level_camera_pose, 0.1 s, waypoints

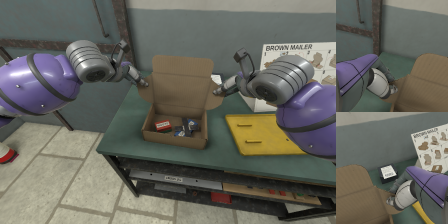R 176 282 378, -50 77 40, 67 5 74, 0, tips 15 39 124, 20 51 125, 4 52 125, -13 52 122. L -88 281 427, 61 77 20, 36 -5 -93, 0, tips 15 -39 123, 20 -50 125, 4 -51 124, -13 -51 122. Base. Head 10 46. Camera 466, 0 72 69, 100 0 0
R544571345450577540567505574000t500500500i500500500m500500500r500500500 L478570357561577520536495407000t500500500i500500500m500500500r500500500 B500500500 E500500

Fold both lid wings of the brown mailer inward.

R542571343461577550582505557000t504530484i499483491m501493496r501493497 L479570354554577533558495418000t504471485i500518491m501506497r501507498 B499501500 E499501
